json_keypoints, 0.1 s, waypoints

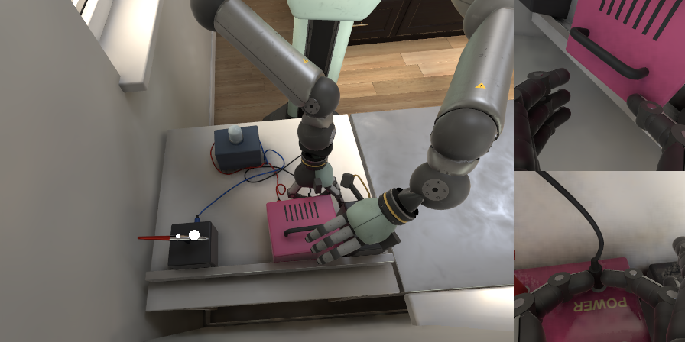R 662 -6 798, 27 9 -96, -22 97 3, 5, tips 0 -14 130, 23 78 145, 0 9 132, -23 77 146. L 798 21 910, 28 -57 -77, -48 61 -63, 58, tips 0 38 145, 23 -38 146, 0 -38 147, -23 -38 147. Base. Camera 940 -75 1470, -46 -12 -88, -15 99 -6
{"right": {"points": [629.9, -16.4, 913.6, 664.8, -17.8, 798.1, 659.2, 6.7, 798.8], "thumb": [0.0, -14.1, 129.6], "index": [23.0, 78.3, 144.8], "middle": [0.0, 8.7, 132.3], "ring": [-23.0, 76.6, 145.5]}, "left": {"points": [763.7, 89.9, 1002.3, 778.9, 45.2, 885.2, 816.4, -2.5, 934.4], "thumb": [0.0, 37.9, 144.5], "index": [23.0, -37.8, 146.3], "middle": [0.0, -37.9, 146.6], "ring": [-23.0, -37.9, 146.7]}, "base": [0.0, 0.0, 0.000]}

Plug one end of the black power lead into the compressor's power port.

{"right": {"points": [631.1, -16.4, 912.5, 666.5, -20.2, 796.9, 659.6, 9.4, 797.9], "thumb": [0.0, -17.6, 128.6], "index": [23.0, 79.2, 144.3], "middle": [0.0, 12.5, 131.7], "ring": [-23.0, 77.2, 144.7]}, "left": {"points": [765.5, 90.9, 989.0, 776.5, 49.3, 867.3, 822.1, -7.7, 927.9], "thumb": [0.0, 54.4, 145.4], "index": [23.0, -37.3, 146.4], "middle": [0.0, -38.2, 146.7], "ring": [-23.0, -38.4, 146.7]}, "base": [0.0, 0.1, 0.000]}
